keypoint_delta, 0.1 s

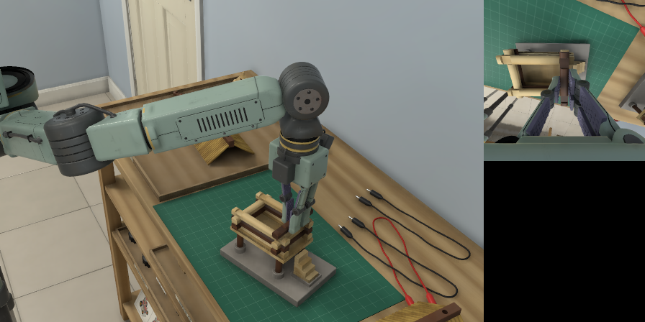R 98 645 778, 0 100 0, 73 0 -68, 13. Base. Camera 779, 1 56 83, 100 -1 0

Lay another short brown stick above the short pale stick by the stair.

R500508500509500491490500509 B500500500
